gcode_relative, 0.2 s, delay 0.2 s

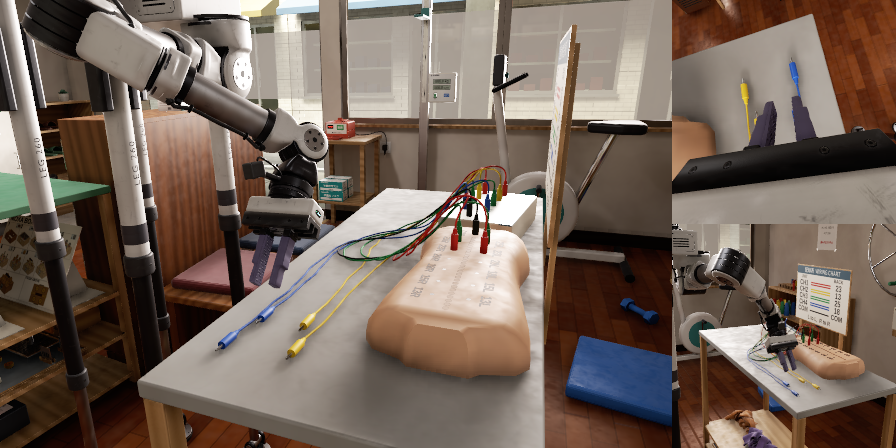R 500 -300 850, 2 -65 -76, -100 1 -3, 22. Base. Camera 847 -860 1130, -37 88 -30, 92 38 -3

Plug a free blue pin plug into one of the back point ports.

G91 G1 X-0.8 Y-0.6 Z-0.6 A-0.3 B0.1 C0.3 S21.6
